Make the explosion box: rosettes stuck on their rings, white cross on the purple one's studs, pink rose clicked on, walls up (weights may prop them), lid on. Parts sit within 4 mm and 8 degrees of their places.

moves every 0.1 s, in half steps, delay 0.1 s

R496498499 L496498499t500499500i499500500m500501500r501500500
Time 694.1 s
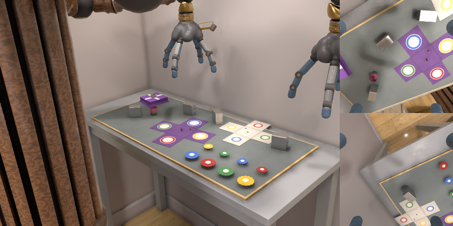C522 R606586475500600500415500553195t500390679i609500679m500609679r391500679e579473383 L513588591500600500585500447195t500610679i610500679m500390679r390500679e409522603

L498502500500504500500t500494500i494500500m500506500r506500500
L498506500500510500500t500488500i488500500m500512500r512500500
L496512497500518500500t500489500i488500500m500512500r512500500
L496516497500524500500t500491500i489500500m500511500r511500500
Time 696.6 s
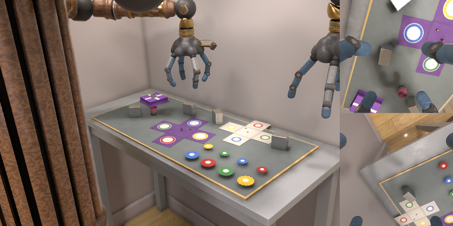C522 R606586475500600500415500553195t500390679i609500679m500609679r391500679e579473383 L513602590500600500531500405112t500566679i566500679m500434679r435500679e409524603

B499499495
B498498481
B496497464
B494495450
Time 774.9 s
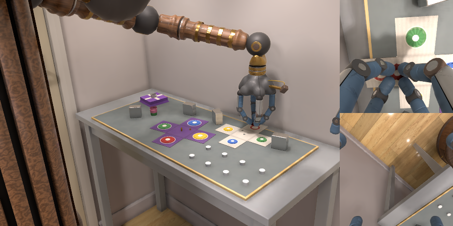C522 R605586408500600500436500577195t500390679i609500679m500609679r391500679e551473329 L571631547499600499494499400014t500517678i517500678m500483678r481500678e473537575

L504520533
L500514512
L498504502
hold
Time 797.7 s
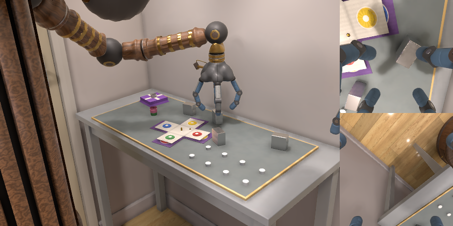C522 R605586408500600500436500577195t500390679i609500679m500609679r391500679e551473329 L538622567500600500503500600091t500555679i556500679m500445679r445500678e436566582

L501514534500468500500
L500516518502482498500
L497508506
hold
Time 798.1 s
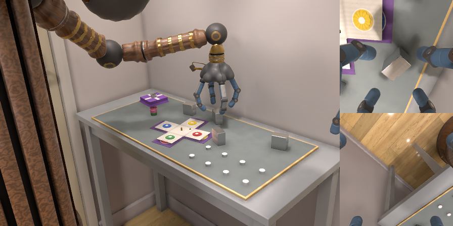C522 R605586408499600500436500577195t500390679i609500679m500609679r391500679e551473329 L539625573500600500482500598091t500555679i556500679m500445679r445500678e436567581

hold
L490488503500510500500
L481480504500524500500
L469486506500538500500
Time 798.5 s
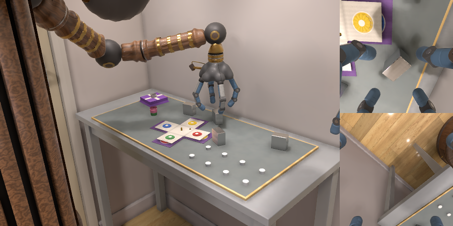C522 R605586408499600500436500577195t500390679i609500679m500609679r391500679e551473329 L538624574500600500488500599091t500555679i556500679m500445679r445500678e435567582

L459500507500550500500
L455506508500558502500
L455506508498558502500
L457504508498556500500e463494517
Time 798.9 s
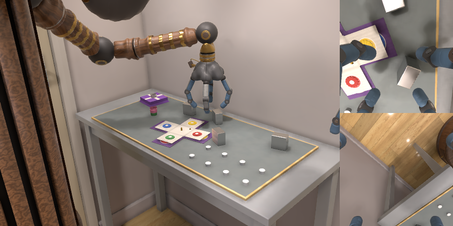C522 R605586408499600500436500577195t500390679i609500679m500609679r391500679e551473329 L529624575500600501527499596091t500555679i556500679m500445679r445500678e427565586

L459504507500554500500e466494516
L467504506500542500500
L477502505500528502500
L488500502500514502500
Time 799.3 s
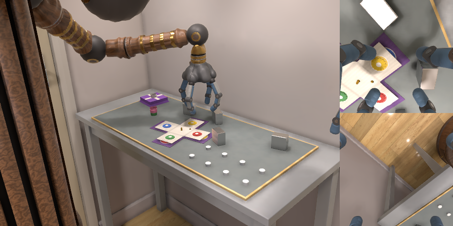C522 R605586408499600500436500577195t500390679i609500679m500609679r391500679e551473329 L522625577500600500560499580091t500555679i556500679m500445679r445500678e419563590

hold
hold
hold
L504488499498490498500
L514480498498478498500
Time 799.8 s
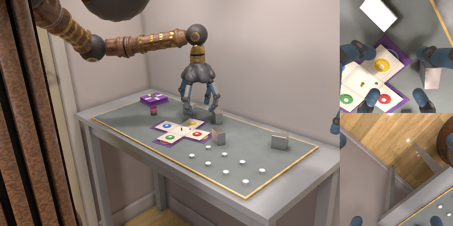C522 R605586408499600500436500577195t500390679i609500679m500609679r391500679e551473329 L521625577499600500563500578091t500555679i556500679m500445679r445500678e418562591

L525488495500462500500
L535500493500448500500
L542506491500444500500
L541506493500444500500
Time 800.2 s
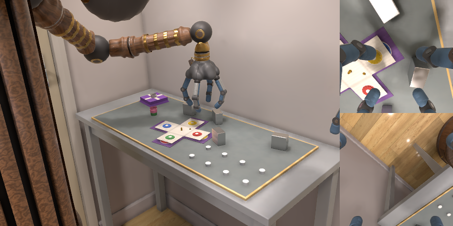C522 R605586408500600500436500577195t500390679i609500679m500609679r391500679e551473329 L527623575500600499539501592091t500555679i556500679m500445679r445500678e424564588

L539506493500444500500
L537506495502446498500
L527504496502458498500
L517502496500472498500
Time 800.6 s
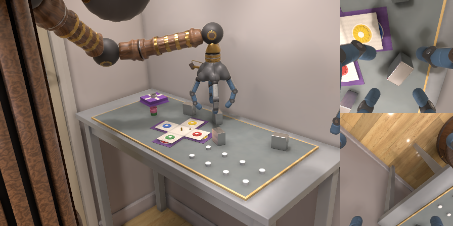C522 R605586408500600500436500577195t500390679i609500679m500609679r391500679e551473329 L537625574500600500496500600091t500555679i556500679m500445679r445500678e433566583

L508500499
L500500500500498500500
hold
hold
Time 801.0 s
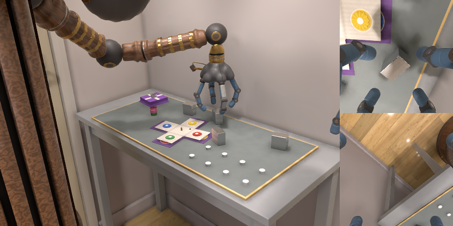C522 R605586408500600500436500577195t500390679i609500679m500609679r391500679e551473329 L539625574500600499483501599091t500555679i556500679m500445679r445500678e436567582

L496516499502498498500t500498500i497500500m500502500r502500500
L496534499502496498500t500492500i492500500m500508500r508500500
L496540499t500488500i488500500m500512500r511500500
L496536501t500488500i488500500m500512500r511500500
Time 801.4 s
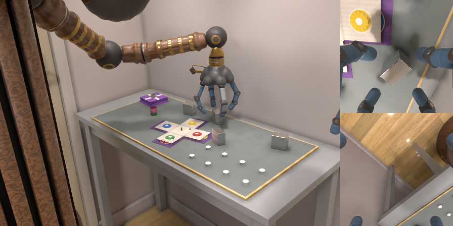C522 R605586408500600500436500577195t500390679i609500679m500609679r391500679e551473329 L539629573500600500482500598086t500552679i553500679m500447679r447500678e435569581

L496522499t500488500i488500500m500512500r511500500
Lt500488500i488500500m500512500r511500500
Lt500488500i488500500m500512500r511500500
Lt500488500i488500500m500512500r512500500
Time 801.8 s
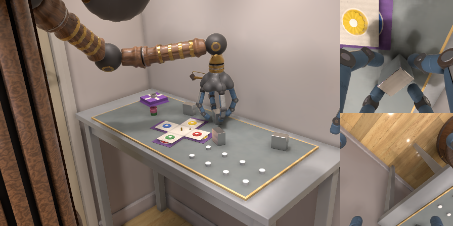C522 R605586408499600500436500577195t500390679i609500679m500609679r391500679e551473329 L539634573500600500482500598055t500536679i539500679m500462679r461500679e434570579

Lt500497500i487500500m500505500r512500500
Lt500501499i487500500m500500499r512500500
Li492500499r512500500
Li499500499r506500500
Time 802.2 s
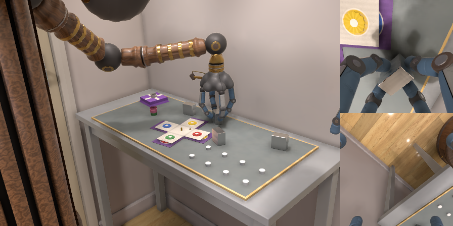C522 R605586408500600500436500577195t500390679i609500679m500609679r391500679e551473329 L539634573500600500482500598047t500532680i524500680m500466680r474500679e434570579

Lt500493497i490500495m500510496r507500496
Lt500483492i475500486m500525488r521500486
Lt500476487i464500477m500535481r531500478
Lr532500478
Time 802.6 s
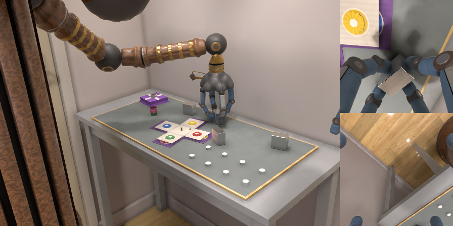C522 R605586408499600500436500577195t500390679i609500679m500609679r391500679e551473329 L539634573500600500482500598045t500531679i522500679m499467679r478500679e434570579

Lt500477488m502534482
hold
Lm502533482
hold
L498494500
L499478496500506500500
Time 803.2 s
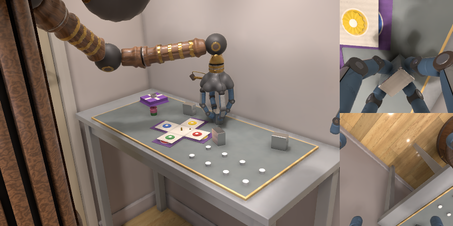C522 R605586408499600500436500577195t500390679i609500679m500609679r391500679e551473329 L539634574500600500482500598043t500531678i522500679m499468679r479501678e434570579

L501464492500518500500t500476487i464501476m502535480r533499477e511486506
L504470484500536500500t500473485i461501472m502539476r537499473
L507482477500550500500t500470482i457500468m502543472r541499469
L509490475500558500500t500468482i455500466m502545471r542499467
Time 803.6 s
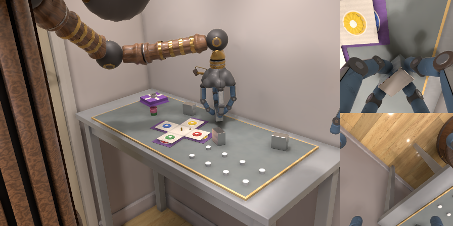C522 R605586408500600500436500577195t500390679i609500679m500609679r391500679e551473329 L540630571500600500502500600043t500530678i522500679m499468678r479500678e436568581

L509494475500560500500
L510498473500558500500
L510496473500558500500
L508496473498558500500
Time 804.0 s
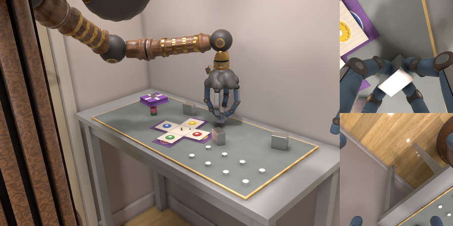C522 R605586408499600500436500577195t500390679i609500679m500609679r391500679e551473329 L543630565500600501546499589043t500530678i521499679m499468679r479500678e439563583

L507494475498558500500
L509496475500558498500
L509496475500558498500e520486499
L507500475500556500500
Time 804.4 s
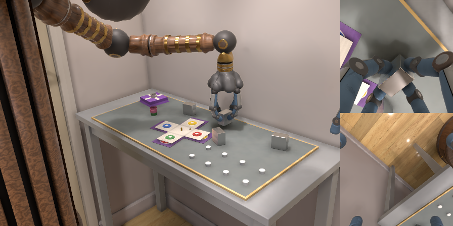C522 R605586408499600500436500577195t500390679i609500679m500609679r391500679e551473329 L545630559500600501581499559043t500530678i521499679m499468679r479500678e443558584

L507504477500552500500
L504514486500532500500
L499520496500512500500
L496514499
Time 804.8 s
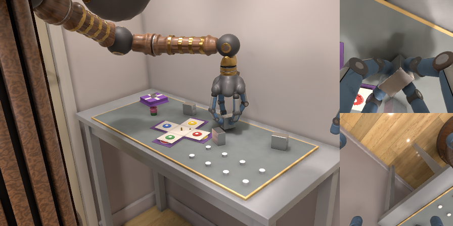C522 R605586408499600500436500577195t500390679i609500679m500609679r391500679e551473329 L547633555500600501595500532043t500530678i521499679m499468679r479500678e447556584

hold
L498496500
hold
L498500500t500476487i465501476m502536479r534500476
Lt500492497i487500494m501513495r513500494
Lt500501500i501500500m500500501r499500500
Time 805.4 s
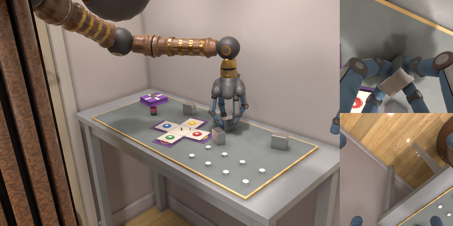C522 R605586408499600500436500577195t500390679i609500679m500609679r391500679e551473329 L547634555500600501595500531043t500530678i521499679m499467679r479500678e447557583

Lt500501500i501500500m500499500
Lt500501499i501500499m500499499r499500499
Lt500501499i502500499m500498499r499500499
Lt500505500i507500500m501495500r493500500
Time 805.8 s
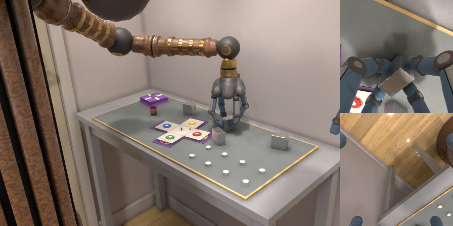C522 R605586408500600500436500577195t500390679i609500679m500609679r391500679e551473329 L547634555500600501595500531048t500532679i524499679m499465679r476500679e447557583

L496498499t500513500i519500500m501488500r481500500
Lt500516500i522500500m501485500r477500500
Lt500517500i522500500m500483500r478500500
Lt500514500i517500500m500486500r483500500
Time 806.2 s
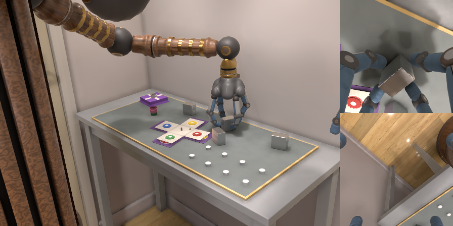C522 R605586408499600500436500577195t500390679i609500679m500609679r391500679e551473329 L547635555500600501595500531070t500545678i539499679m500455679r461500678e447557583

Lt500507500m500493500
Lt500501500m500499500
hold
L498494500
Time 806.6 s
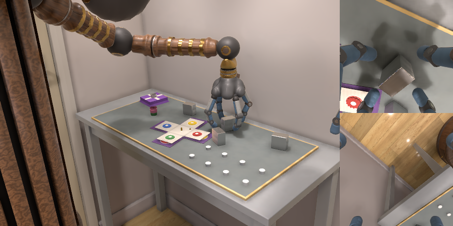C522 R605586408499600500436500577195t500390679i609500679m500609679r391500679e551473329 L547635555500600501595500531094t500557679i555499679m500443679r445500678e447557583

L498478502
L493460505498504500500
L476450525498518500500
L457452549500530500500
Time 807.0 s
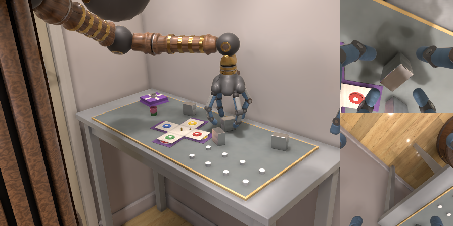C522 R605586408499600500436500577195t500390679i609500679m500609679r391500679e551473329 L547630555500600500595500530092t500556679i556499679m500444679r444500678e446555585

L444470569500542500500
L437488578500550500500
L433494582500550500500e433482535
L433494582500550502500e433482531
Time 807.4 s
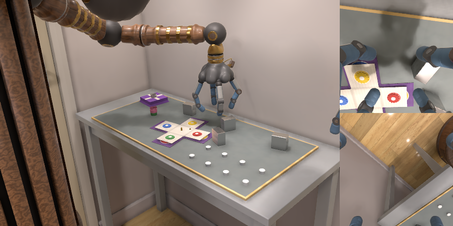C522 R605586408499600500436500577195t500390679i609500679m500609679r391500679e551473329 L536623569501600501600499499092t500556679i556499679m500444679r444500678e434549594

L435496580500552502500
L435494580500552500500
L435494580500550500500
L440498575500546502500
